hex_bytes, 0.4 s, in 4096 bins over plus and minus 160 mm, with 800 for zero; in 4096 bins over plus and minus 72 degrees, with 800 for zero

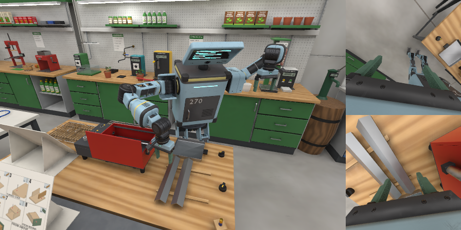R -44 635 720, 4 100 5, -86 1 52, 69. L 569 357 1047, 0 100 0, -97 0 -22, 110. Base. Camera 1615, 0 46 89, 100 0 0

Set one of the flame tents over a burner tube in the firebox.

8B6688A417CF85066D5FC800800800800800800000800800800
